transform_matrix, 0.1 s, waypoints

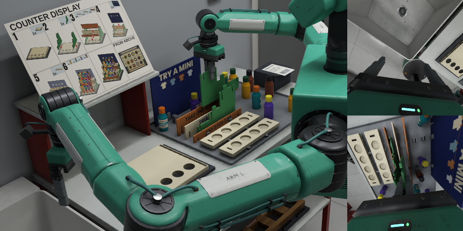R 515 -474 190, -1 0 -100, 90 -44 -1, 5. L 617 343 260, 0 0 -100, 0 -100 0, 110. Base. Camera 35 1181 939, 32 -83 -46, -94 -32 -8
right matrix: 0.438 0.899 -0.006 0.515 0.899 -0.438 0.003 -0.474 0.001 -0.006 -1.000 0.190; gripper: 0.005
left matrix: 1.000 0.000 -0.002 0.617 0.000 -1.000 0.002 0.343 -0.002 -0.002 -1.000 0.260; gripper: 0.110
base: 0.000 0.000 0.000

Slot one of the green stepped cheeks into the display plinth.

right matrix: 0.430 0.903 -0.008 0.515 0.903 -0.430 -0.001 -0.474 -0.004 -0.007 -1.000 0.209; gripper: 0.000
left matrix: 1.000 0.000 -0.001 0.617 0.000 -1.000 0.001 0.343 -0.001 -0.001 -1.000 0.260
base: 0.000 -0.001 0.001
